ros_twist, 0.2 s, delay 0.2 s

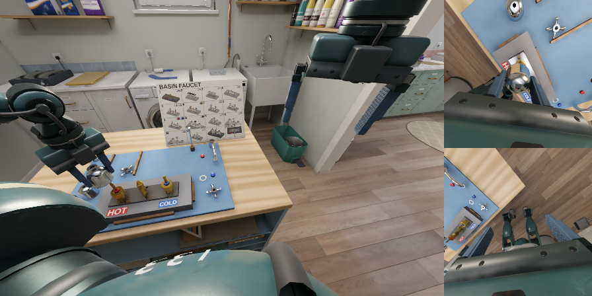R 388 -66 358, 0 0 -100, 0 -100 0, 110. L 242 434 169, 0 0 -100, 97 -23 0, 47. Base. Camera 109 28 493, 71 25 -66, 33 -94 0

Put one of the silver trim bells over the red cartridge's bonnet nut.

right_twist: {linear: {x: 0.000, y: 0.000, z: 0.000}, angular: {x: 0.00, y: 0.00, z: 0.00}}
right_gripper: {position: 0.110}
left_twist: {linear: {x: 0.002, y: -0.002, z: -0.017}, angular: {x: 0.00, y: 0.00, z: 0.00}}
left_gripper: {position: 0.041}
cmd_vel: {linear: {x: 0.000, y: 0.000}, angular: {z: 0.00}}
